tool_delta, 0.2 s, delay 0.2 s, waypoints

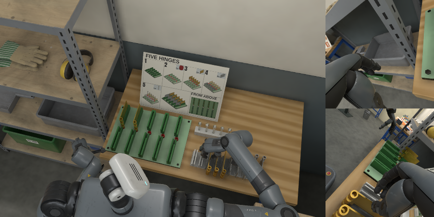R 168 1421 579, -1 100 0, -97 -1 26, 14, tips 16 32 123, 25 62 124, 6 62 124, -13 40 66. L -409 1481 626, 0 100 0, 48 0 -88, 96, tips 17 13 122, 29 -106 123, 6 -107 125, -18 -107 121. Base. Camera 1537, -3 86 50, 100 3 0

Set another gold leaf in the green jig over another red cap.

R500497514500500500501t500500500i500500500m500500500r500500500 L500500500 B500500500
